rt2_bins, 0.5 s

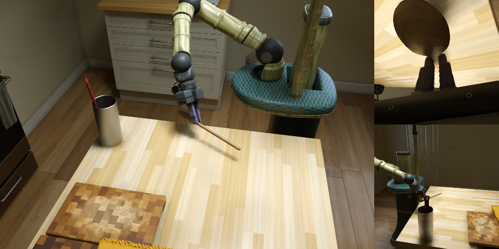R 310 353 82, -35 46 -82, -45 -85 -29, 9. Camera 143 1347 874, 16 -76 -63, -98 -19 -1

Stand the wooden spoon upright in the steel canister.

0 180 140 210 151 62 142 254
